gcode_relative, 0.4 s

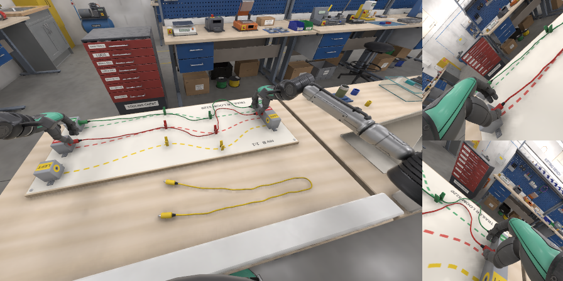R 681 -203 74, 18 5 -98, 94 30 19, 21, tips 19 29 124, 26 64 125, 10 65 126, -10 42 57, -22 41 52. L 510 499 74, 16 5 -98, -98 -11 -17, 21, tips 17 -29 125, 24 -65 126, 7 -65 126, -10 -41 58, -22 -41 52. Base. Head 0 42. Camera 116 0 471, 69 0 -73, 0 -100 0

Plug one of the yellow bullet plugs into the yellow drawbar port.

T1 G91 G1 X-16.2 Y11.8 Z64.0 A-0.5 B0.3 C8.4 S24.1
T1 M100 (thumb) -2.4 2.5 -0.2
T1 M100 (index) -1.4 -0.2 -0.2
T1 M100 (middle) -1.5 -0.9 0.1
T1 M100 (ring) 0.1 -1.1 3.8
T1 M100 (little) 0.3 -1.0 3.9
T2 G91 G1 X-8.5 Y-35.3 Z66.2 A-0.5 B1.3 C-2.2 S24.8
T2 M100 (thumb) -1.2 -0.4 0.0
T2 M100 (ring) 0.1 0.3 1.1
T2 M100 (little) 0.8 0.9 2.3
